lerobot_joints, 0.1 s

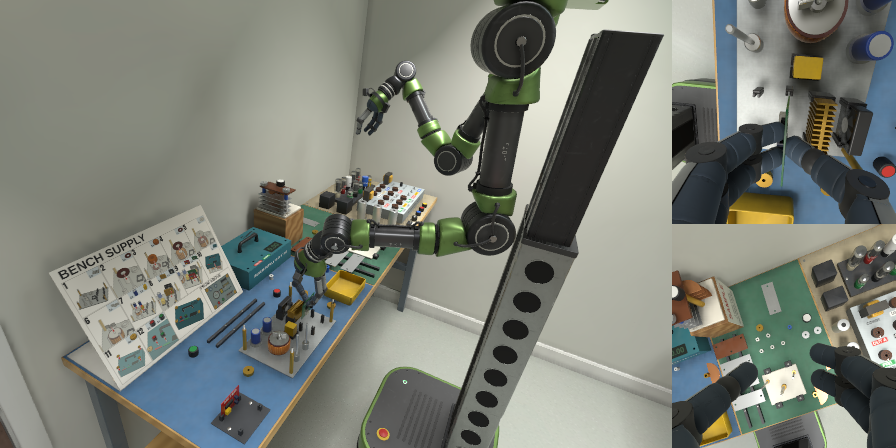R joints 17 12 127 48 -110 110, 534 -266 1243, 37 -4 -93, -26 -96 -6, 42, tips 0 -30 145, 12 29 147, -12 29 146. L joints 19 -15 99 15 -48 154, 406 314 900, -3 1 -100, 100 0 -3, 0, tips 0 8 145, 12 -7 146, -12 -6 146. Torso joints 828. Base. Camera 24 1028 1556, 37 -81 -46, -89 -45 9
{"right_j1.pos": 16.6, "right_j2.pos": 12.0, "right_j3.pos": 127.5, "right_j4.pos": 47.6, "right_j5.pos": -109.8, "right_j6.pos": 109.9, "right_grip.pos": 33, "right_thumb_x.pos": 0.0, "right_thumb_y.pos": -29.9, "right_thumb_z.pos": 145.3, "right_index_x.pos": 11.5, "right_index_y.pos": 29.0, "right_index_z.pos": 146.9, "right_middle_x.pos": -11.5, "right_middle_y.pos": 28.8, "right_middle_z.pos": 146.3, "left_j1.pos": 19.4, "left_j2.pos": -15.0, "left_j3.pos": 99.1, "left_j4.pos": 15.4, "left_j5.pos": -48.4, "left_j6.pos": 154.2, "left_grip.pos": 0, "left_thumb_x.pos": 0.0, "left_thumb_y.pos": 8.4, "left_thumb_z.pos": 145.1, "left_index_x.pos": 11.5, "left_index_y.pos": -7.2, "left_index_z.pos": 146.5, "left_middle_x.pos": -11.5, "left_middle_y.pos": -6.4, "left_middle_z.pos": 146.4, "t1.pos": 827.7, "forward.pos": 0.0, "left.pos": 0.0, "turn_left.pos": 0.0}

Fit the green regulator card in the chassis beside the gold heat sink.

{"right_j1.pos": 16.6, "right_j2.pos": 12.0, "right_j3.pos": 127.4, "right_j4.pos": 47.6, "right_j5.pos": -109.8, "right_j6.pos": 109.9, "right_grip.pos": 33, "right_thumb_x.pos": 0.0, "right_thumb_y.pos": -30.1, "right_thumb_z.pos": 145.3, "right_index_x.pos": 11.5, "right_index_y.pos": 28.7, "right_index_z.pos": 146.9, "right_middle_x.pos": -11.5, "right_middle_y.pos": 28.6, "right_middle_z.pos": 146.2, "left_j1.pos": 18.9, "left_j2.pos": -13.6, "left_j3.pos": 97.2, "left_j4.pos": 14.2, "left_j5.pos": -49.4, "left_j6.pos": 155.3, "left_grip.pos": 0, "left_thumb_x.pos": 0.0, "left_thumb_y.pos": 4.9, "left_thumb_z.pos": 142.9, "left_index_x.pos": 11.5, "left_index_y.pos": -4.8, "left_index_z.pos": 145.1, "left_middle_x.pos": -11.5, "left_middle_y.pos": -3.0, "left_middle_z.pos": 144.6, "t1.pos": 827.7, "forward.pos": 0.0, "left.pos": 0.0, "turn_left.pos": 0.0}
